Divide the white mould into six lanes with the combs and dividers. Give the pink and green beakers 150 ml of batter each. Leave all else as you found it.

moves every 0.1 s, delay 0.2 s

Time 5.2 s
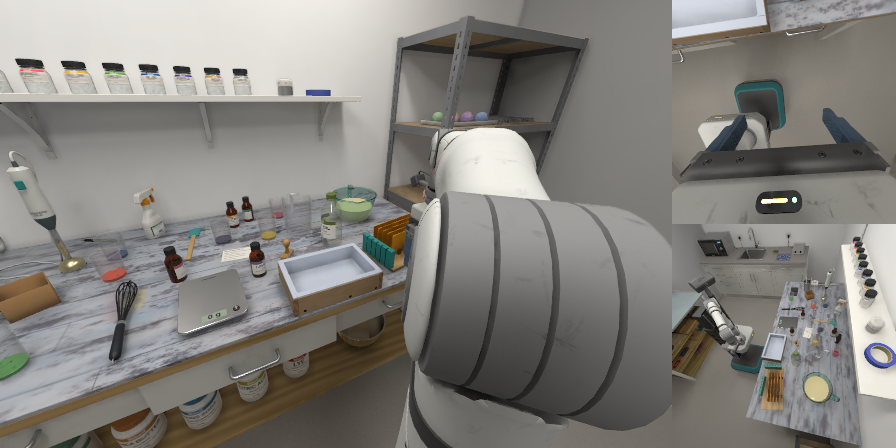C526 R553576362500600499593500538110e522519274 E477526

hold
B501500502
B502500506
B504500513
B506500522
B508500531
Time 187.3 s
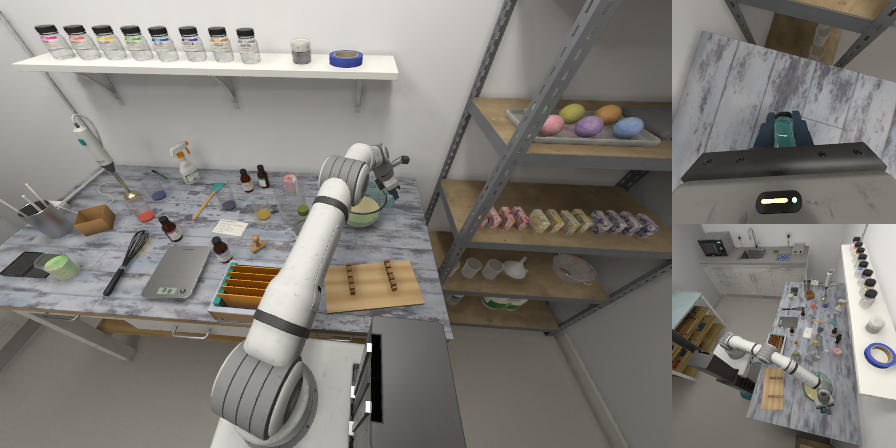C546 R562667450544589516535500406023e504580360 E416547

R487498520501482500500
R486498519501482500500
R486498518501482500500
R485498517501482500500
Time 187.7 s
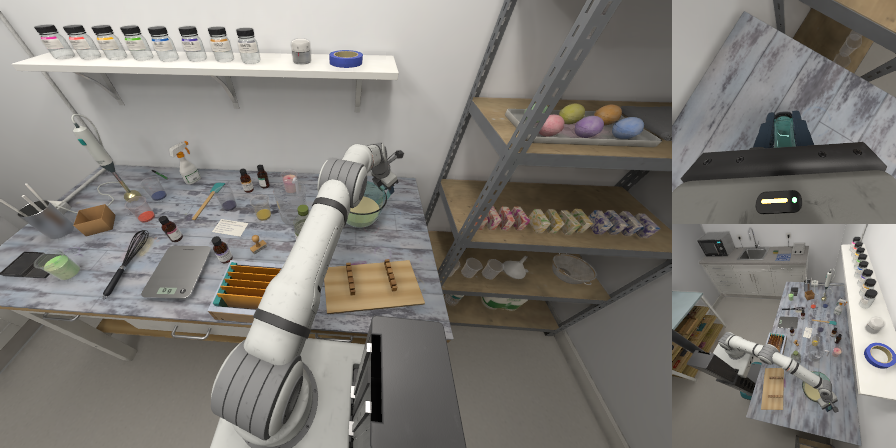C546 R557667458537589527558500419023e503582361 E416547

R484498516501482500500
R482498515500482501500
R482498514500483501500
R482498512500483501500
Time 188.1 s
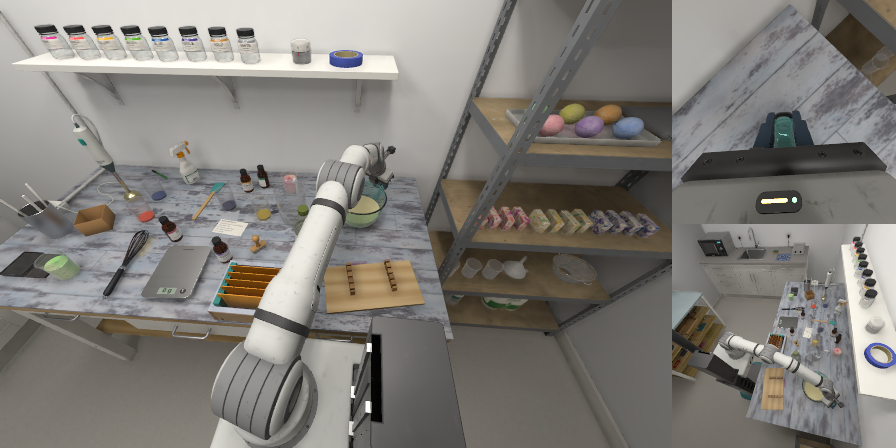C546 R550667465530588536577500436023e502584362 E416547

R484498509500486501500
R487498506500489501500
R492498503500493501500
R496498501
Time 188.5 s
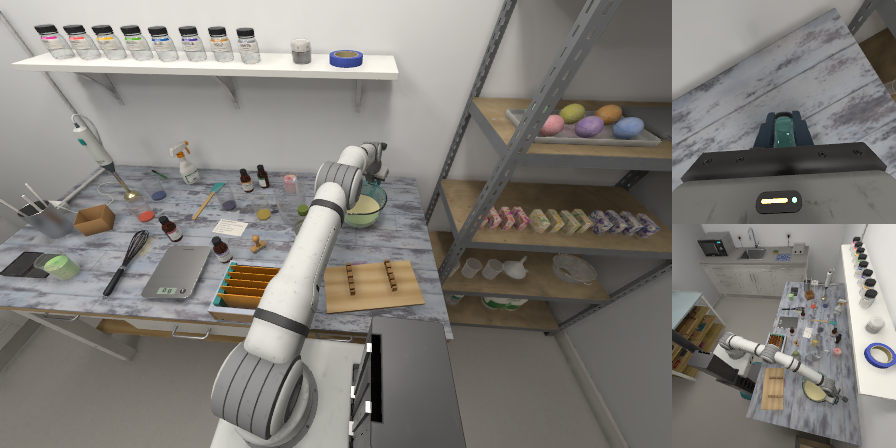C546 R543667470521589541589500454023e501585362 E416547

hold
hold
R499498500500499500533
hold
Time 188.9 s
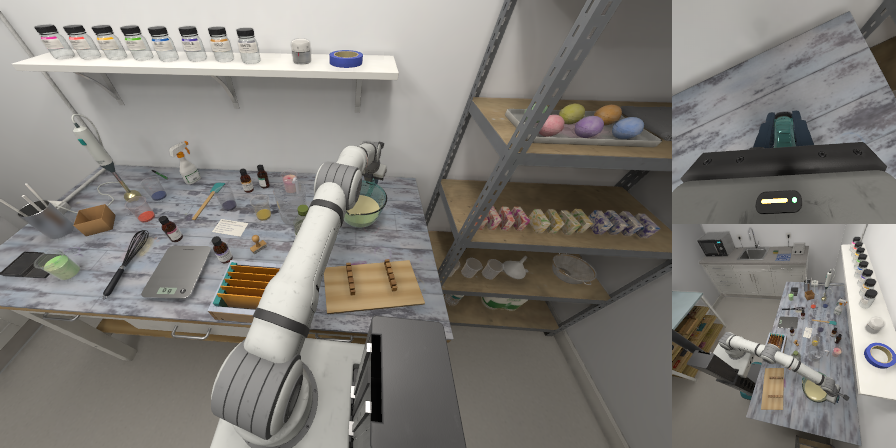C546 R542667471519589542591500458023e501585362 E416547

hold
R500502499500500501500
hold
hold
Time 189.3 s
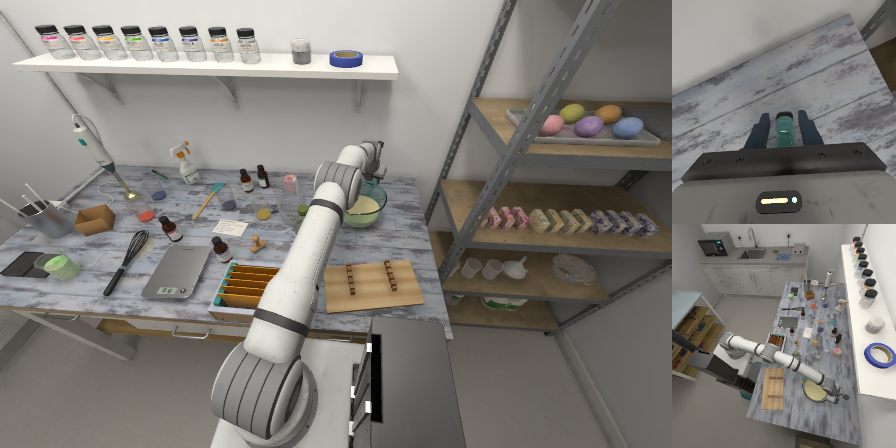C546 R542666471519589542591500459049e501585362 E416547

R499495498
R498487496
R497477493
R496470490
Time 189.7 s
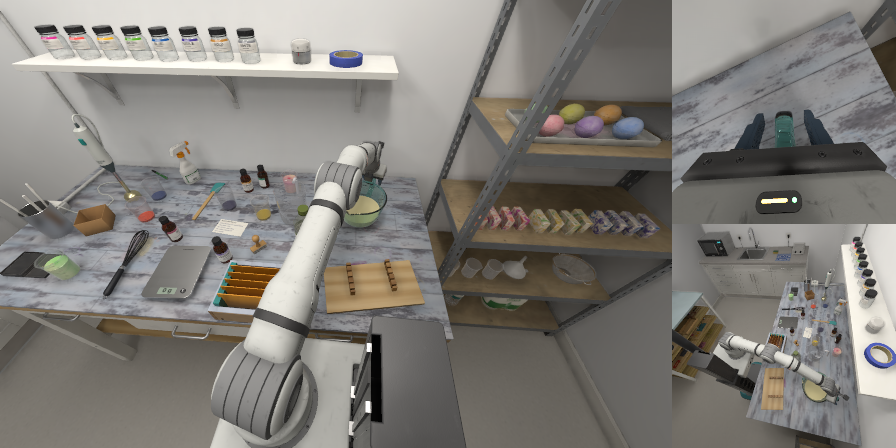C546 R542665470519589542591501459056e501582362 E416547

R494466486
R491464480
R488464474
R486464471
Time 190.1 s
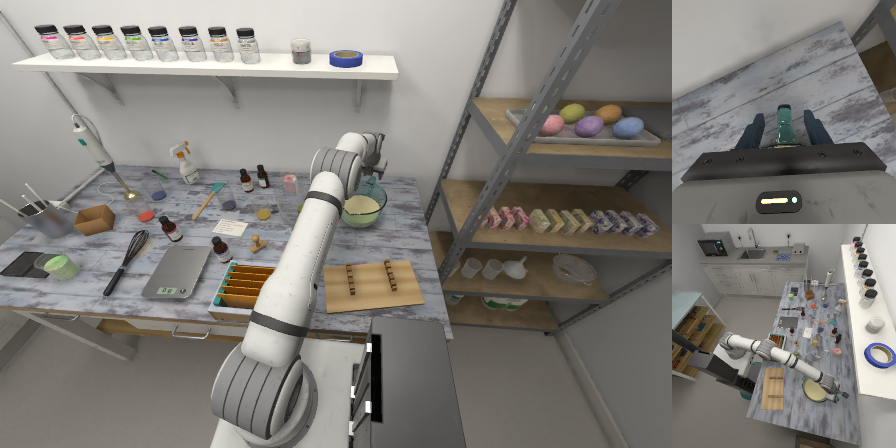C546 R540653466519588543591501459056e499567356 E416547

R486465470
R486465470
R488469473
R490476479
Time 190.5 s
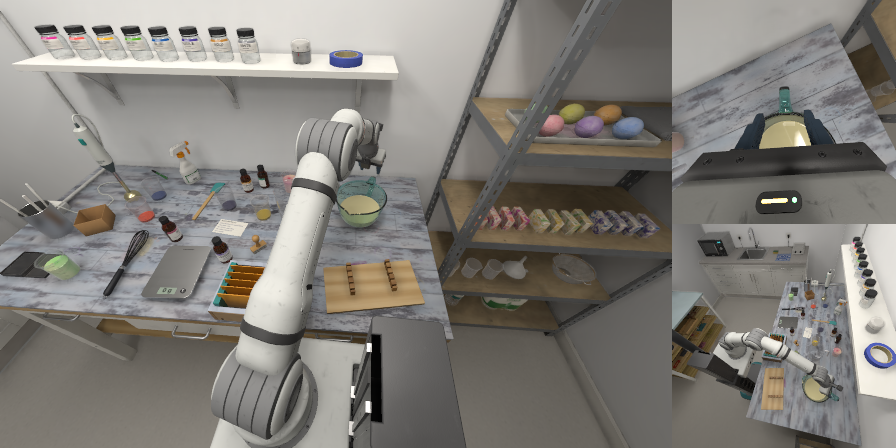C546 R534638454519588543591501459056e494548345 E416547

R494486487
hold
hold
hold
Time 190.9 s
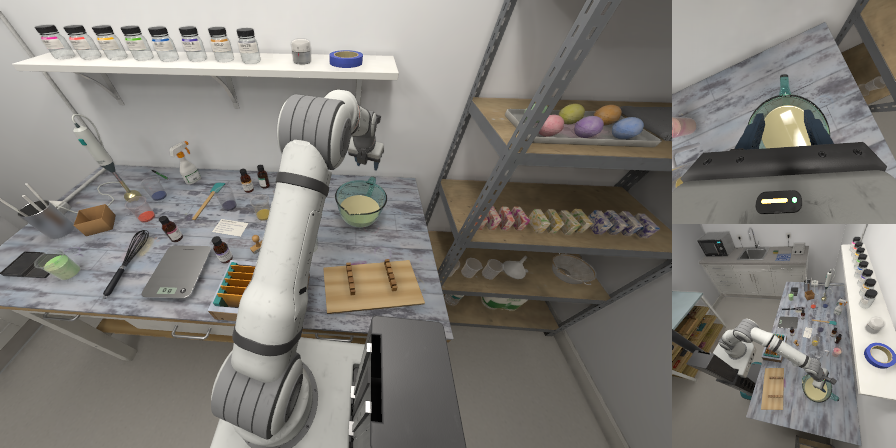C546 R530629446519588543591501459056e492541339 E416547

R500500500
hold
hold
hold
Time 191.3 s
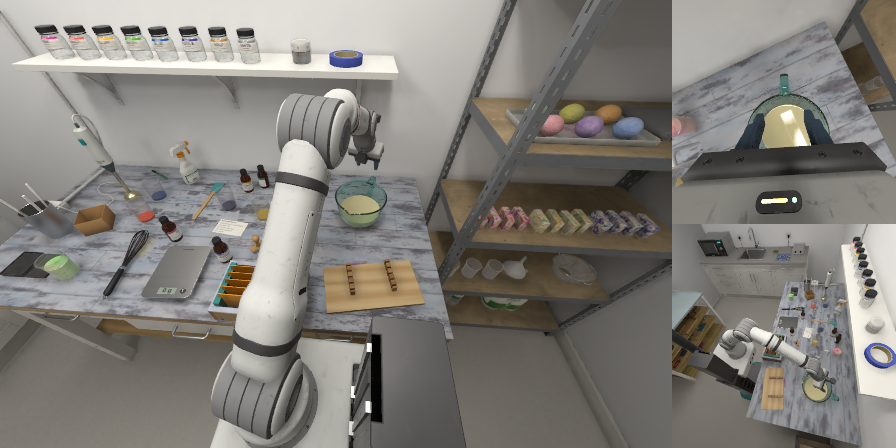C546 R530629446519589542591501459056e492541339 E416547

hold
hold
hold
hold
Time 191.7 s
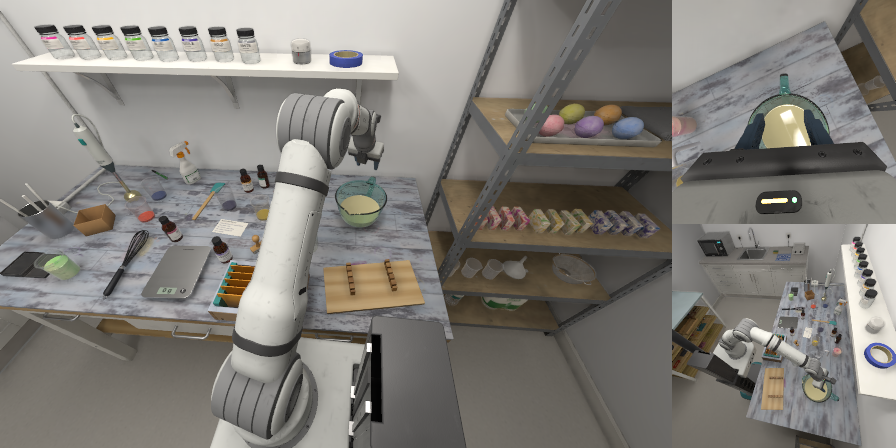C546 R530629446519589542591501459056e492541339 E416547

hold
hold
hold
hold
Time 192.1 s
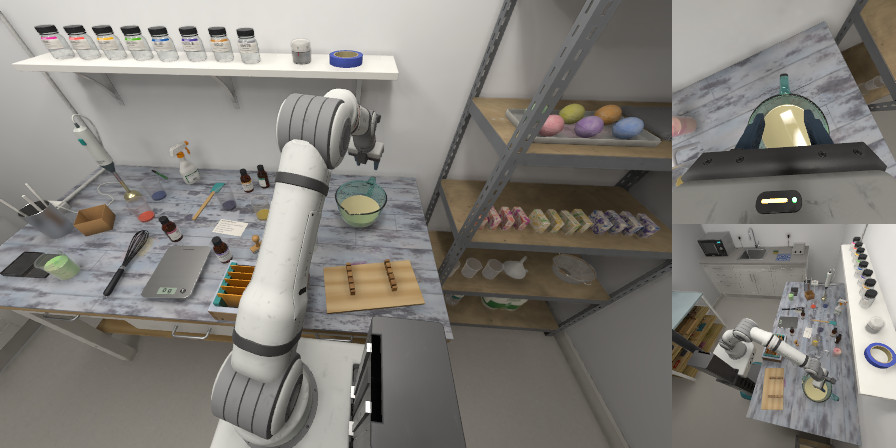C546 R530629446519589542591501459056e492541339 E416547

hold
hold
hold
hold
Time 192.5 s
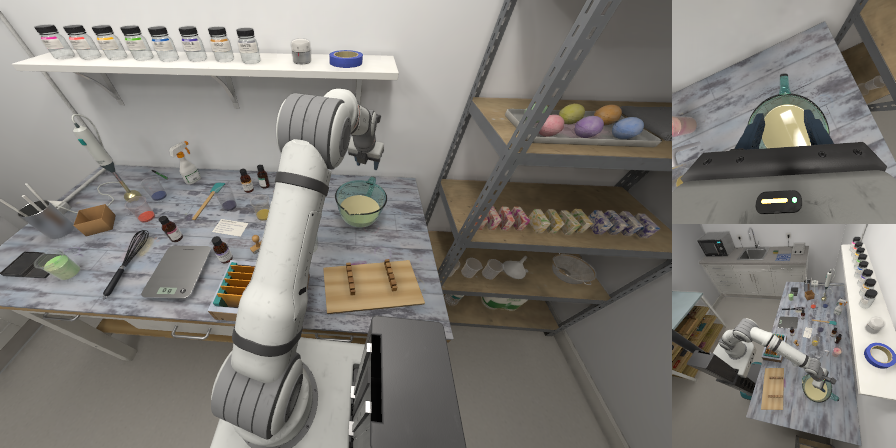C546 R530629446519589542591501459056e492541339 E416547

done
